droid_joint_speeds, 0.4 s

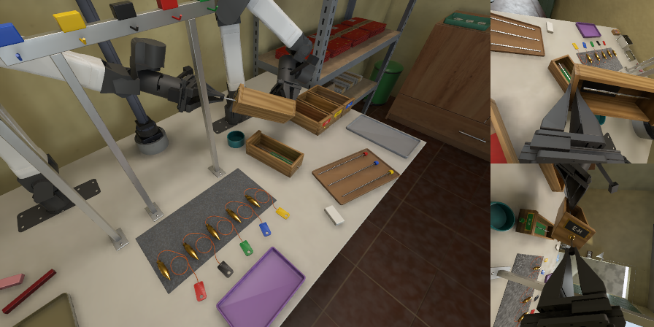R joints 85 4 121 -14 129 89, 173 184 975, 68 67 -28, 1 37 93, 10. L joints -62 -4 135 77 36 79, 277 359 916, 59 -62 -51, -54 -78 33, 7. Camera 650 -97 1301, -54 41 -74, 62 78 -2

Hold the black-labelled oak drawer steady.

[-0.01, 0.02, -0.02, -0.01, -0.01, 0.00, 0.92, -0.01, -0.02, 0.01, 0.03, 0.00, -0.01, 1.00]
